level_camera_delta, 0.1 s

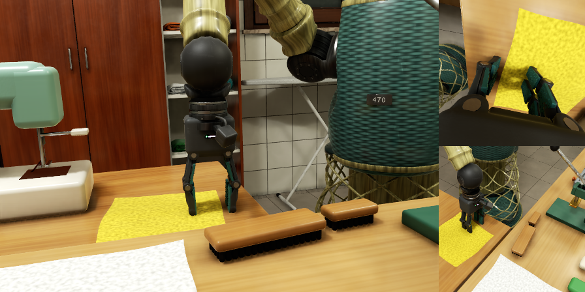R -24 237 643, -1 100 0, -99 -1 -11, 54. Camera 1014, -1 21 98, 100 4 0

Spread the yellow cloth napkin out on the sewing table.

R500504500500500499499
